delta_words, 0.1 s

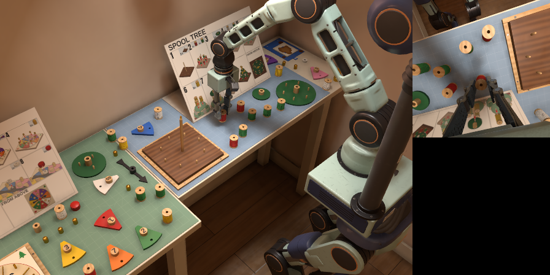R 58 1069 1222, 1 100 0, -76 0 -65, 29. Base. Camera 1125, 0 70 71, 100 0 0

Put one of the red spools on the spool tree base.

R left 16 up 26 near 11 close 7
